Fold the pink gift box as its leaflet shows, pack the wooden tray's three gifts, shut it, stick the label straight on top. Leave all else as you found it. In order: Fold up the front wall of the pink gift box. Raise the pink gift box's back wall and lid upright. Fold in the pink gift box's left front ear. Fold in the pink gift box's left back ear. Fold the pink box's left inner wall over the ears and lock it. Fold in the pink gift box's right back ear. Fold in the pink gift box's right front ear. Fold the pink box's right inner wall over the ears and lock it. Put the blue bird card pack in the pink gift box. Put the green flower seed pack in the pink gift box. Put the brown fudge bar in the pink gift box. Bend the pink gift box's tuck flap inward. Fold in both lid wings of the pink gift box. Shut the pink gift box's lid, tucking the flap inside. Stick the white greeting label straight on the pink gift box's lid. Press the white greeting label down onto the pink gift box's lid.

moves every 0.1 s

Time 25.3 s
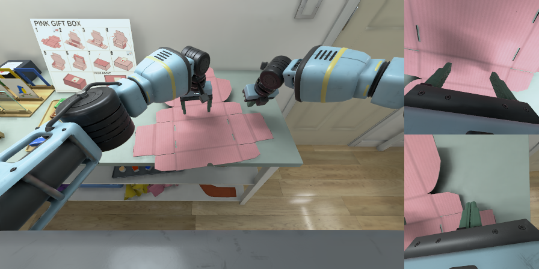C553 R552612377495591541599500514000e597536296 L494613367499600504401500488089e451552301 E500553

R500522501
R500516498
R502510489498503500500
R503504480495505499500
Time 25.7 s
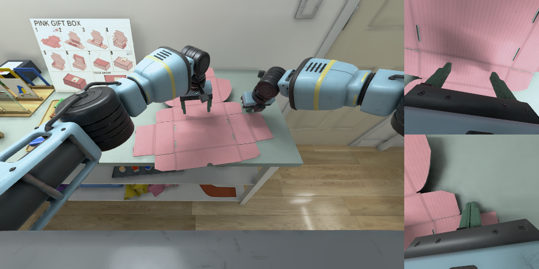C553 R552618376495591541599500512000e596540296 L494612367500600505401500488089e451552301 E500553

R504505472491507499500
R504505468490507499500e507494497
R505504469490507499500e506493497
R504503474491506499500e505494497 L499499498
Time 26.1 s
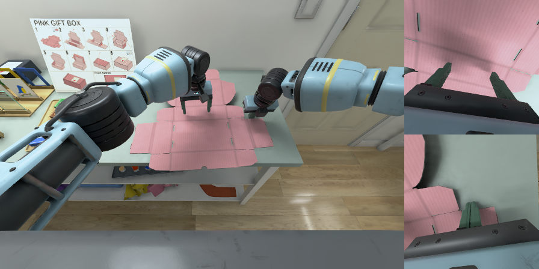C553 R554618365499595530600500503000e599537294 L494613367500600504401500488089e451552301 E500553

R502496485493504499500 L496499490499502500500
R501488496494501499500 L491499480498503500500
R499483500496500500500 L487496471498504499500
R496486496497500500500 L484495463498505499500e449504500
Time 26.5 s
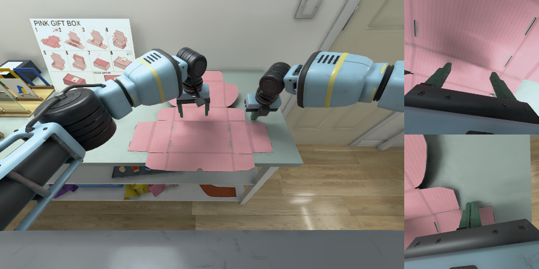C553 R554615362501597522600499500000e600535294 L491612359500600503400500492089e438554301 E500553

R494490489 L484496461498506500500
R489490478 L486499466498505500500
R485490468501500500500 L490504473498503500500
R480490460e509484493 L495512483
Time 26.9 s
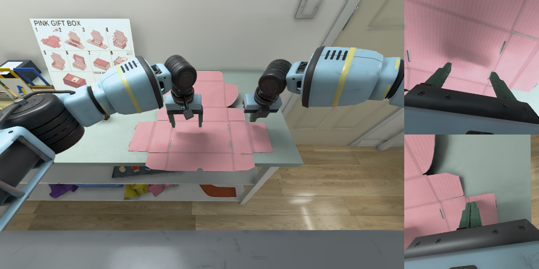C553 R549610353501598521600499499000e602531292 L485611345501600501400501499089e422556300 E500553

R479489457501500500500e505484495 L499518491499501500500
R478488456501500500500e503485496 L500520495
R478489455501500500500 L500520497
R478488456501500500500 L500515499
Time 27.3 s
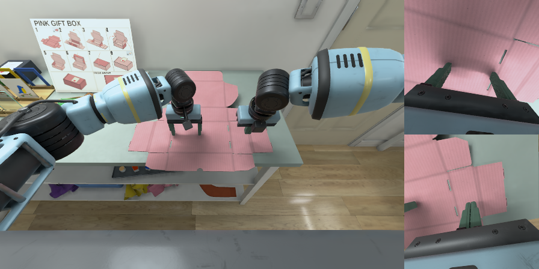C553 R539605334501597524600499499000e604525291 L485619342501600500400501500089e420560299 E500553

R478490456501501500500 L500512499
R478493457503504500500e489490504 L500511500
R480497459504507499500e483490507
R483502464505511499500e478494510
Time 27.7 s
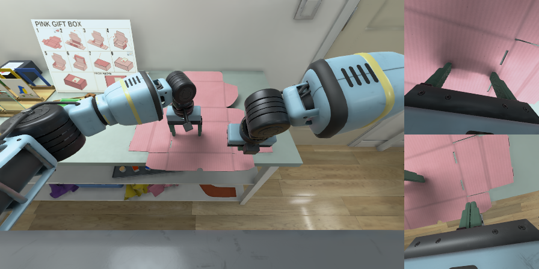C552 R530602315503596528600499494000e599521293 L485620343500600500400500500090e421561299 E500553

R486506469505514499500
R488509474507515499500
R491517478510514498500
R494527484515510496500
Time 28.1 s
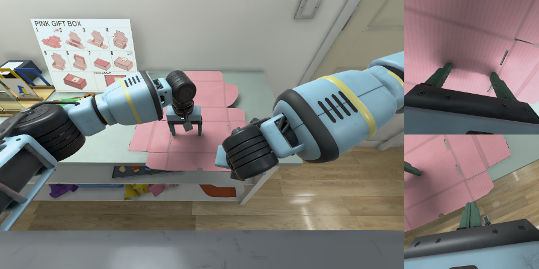C552 R525606303512592537596498473000e586523299 L485620343500600500400500500090e421561299 E500553

R497536490519505495500
R499540495521502495500e448538511
R500538501519500495500e457539506
R500530508512500497500e481537501
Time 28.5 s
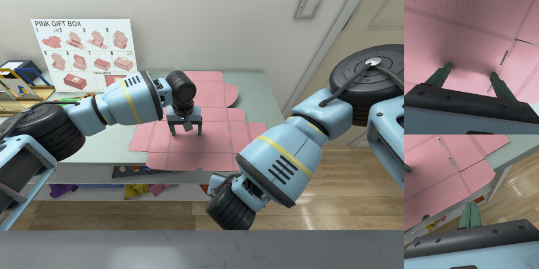C552 R524623300521576561595499469000e565539303 L485620343500600500400500500090e421561299 E500553

R501520511505500499500e501527499
R501510508
R500503503
hold
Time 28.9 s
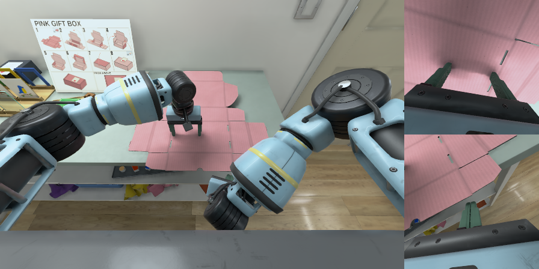C552 R524628302522573564595499469000e565546303 L485620343500600500400500500090e421561299 E500553

hold
hold
hold
R500501502
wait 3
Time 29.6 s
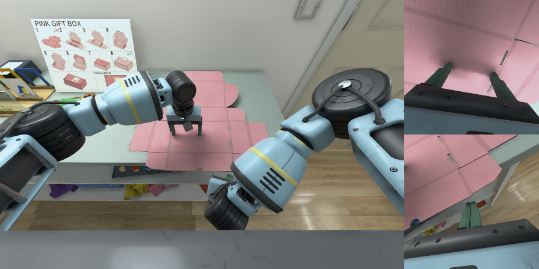C552 R524628303522573564595499469000e565545303 L485620343500600500400500500090e421561299 E500553

R497500508500501500500
R495499514 L500512500
R495495513501501501500
R497490507
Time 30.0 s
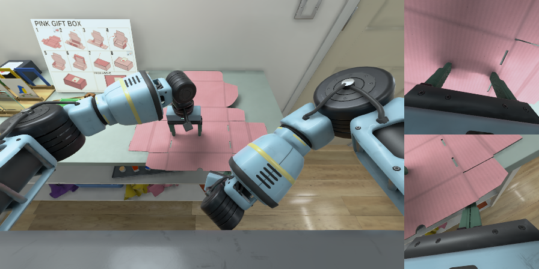C552 R522627306522573565595500468000e566545303 L485620343500600500400500500090e421561299 E500553

R498482503500501500500
R498474502e501481500
R498471506e504476500
R498472511500499500500e508476499
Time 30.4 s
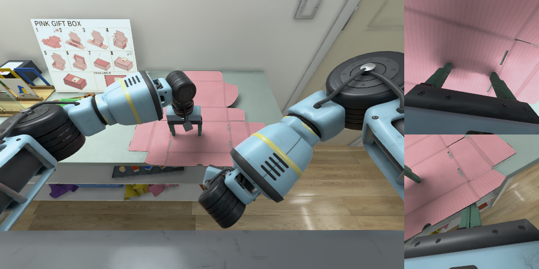C552 R522617307523573564594500467000e567538303 L485619343500600500400500500089e421561299 E500553

R497477513498497501500e514478498
R497482514496496503500e520480497
R498487515493495504500e524483495
R498489516492493504500e528484494
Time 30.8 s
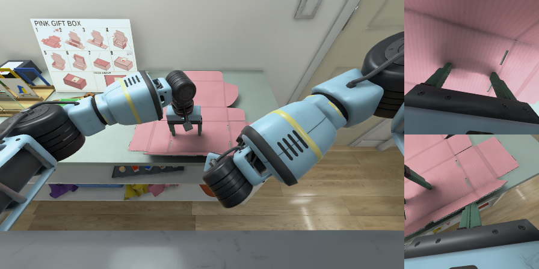C552 R521610312517578560596501472000e575530302 L485619343500600500400500500089e421561299 E500553

R498491518493492505500e528486493
R497493518492492505500 Le500503499
R498495519492492505500
R498498520493492505500
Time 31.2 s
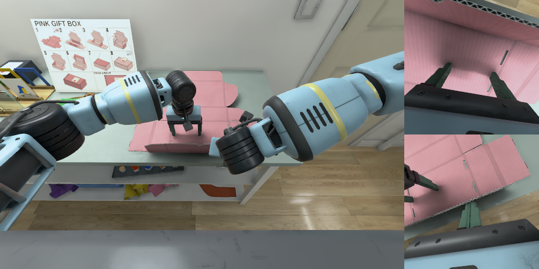C552 R521607319505586551598505483000e586525299 L485620343500600501400500500089e421560299 E500553

R499503518492493505500
R501505520492493504500
R501508519492492504500
R501510517492493505500
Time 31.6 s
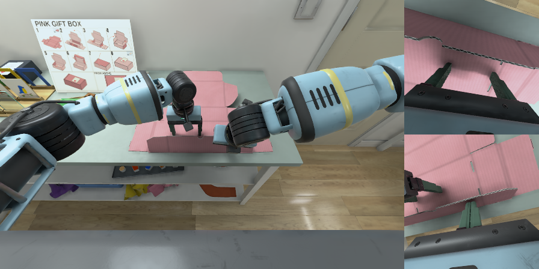C552 R520607326494591541599510493000e593526296 L485620343500600501400500500089e421560299 E500553

R501513516493495504500
R501515515496497502500
R501519513
R501521512
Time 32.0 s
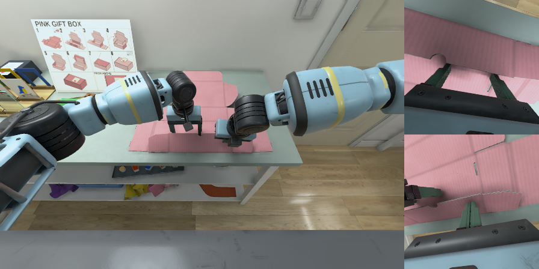C552 R520611331487593535599514498000e595529297 L485620343500600501400500499089e421560300 E500553

R502521511
hold
hold
R502515507 L500512499
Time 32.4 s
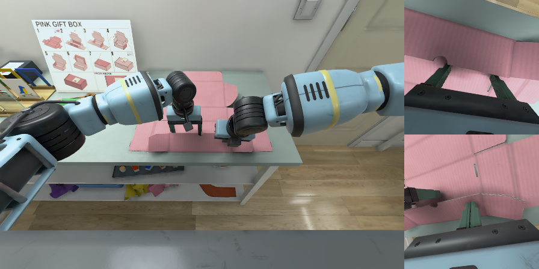C552 R521612333487593536599514498000e595530297 L485620344500600501400500500089e421560300 E500553

R501506501e500497500
R501495494
R501487486503504497500
R501481480507507496500
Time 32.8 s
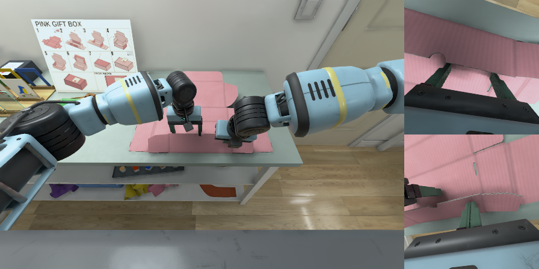C553 R521609329490592537599513496000e595527296 L485620343500600501400500500089e421560299 E500553

R504476477504503500500
R508473477499499505500 L500511500
R512476484496497508500e533486480 L500504502501501500500
R513480494495496509540 L500497504502502500500
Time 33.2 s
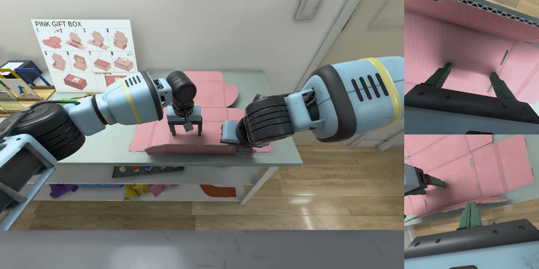C552 R524598320485591539598518495000e603521291 L485620343500600501400500500089e421560299 E500553

R516486511496498511540 L501494503504503499500
R519491525499500513540 L503493499506502499500
R522496535501502515540 L505496489510500500500
R524496541501503516527 L507499482514500500500
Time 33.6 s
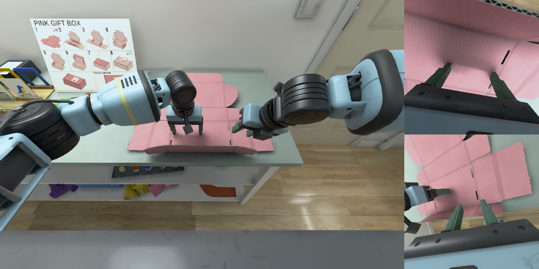C553 R531593328468587537593536496048e617524280 L486617341501599510400501502089e418559298 E500553

R525496545501504516500e522515483 L507501479515500500500
R523497546502504517500e514513488 L507501480514500500500
R519499547502503518500 L505504486509500500500
R515502548502503518540 L503508492504500500500
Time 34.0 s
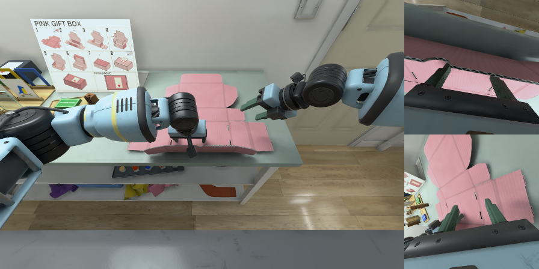C553 R542592348449576541581558492060e624531275 L489618333501596529400500502089e414561297 E500553

R510504551502504519540 L501511497
R505506551502504520536 L501512499
R500509552503504521500 L501513499
R497511552503505521500 L501513499499500500500
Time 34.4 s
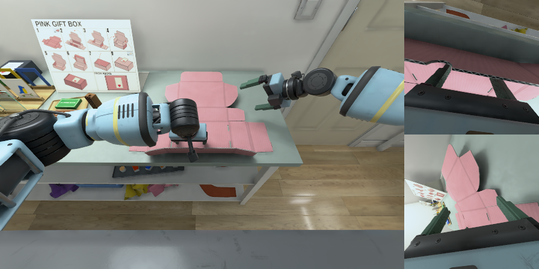C552 R546593371433557548560579490110e620548280 L489619333501595532400500502089e414562297 E500553

R496511550502504520500
R496510547502504519500
R496508540502503516500
R496507532502503513500
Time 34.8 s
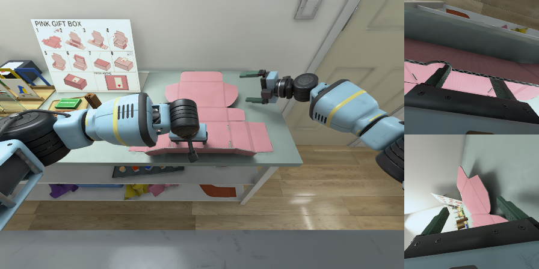C553 R545598390424536553536593490110e604566287 L489619333501595532400500502089e414562297 E500553

R496504520502502509500
hold
R499501502
hold
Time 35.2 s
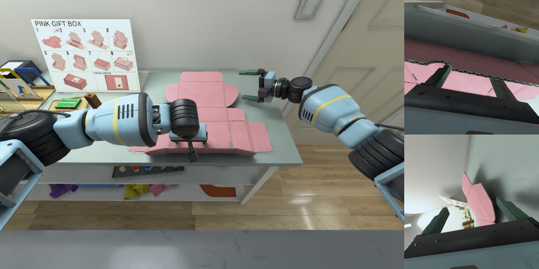C552 R545599395422529555529595491110e597570290 L489619333501595532400500502089e414562297 E500553

hold
hold
R494507506 L501514499
R487513510499499500500 L501516499
